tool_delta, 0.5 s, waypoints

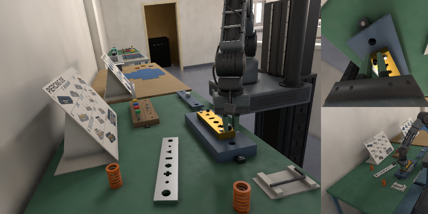R 182 293 569, 0 100 0, -99 0 14, 16. Base. Camera 371, -4 34 94, 99 11 0

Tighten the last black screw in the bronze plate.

R498495500500500439501 B500500500
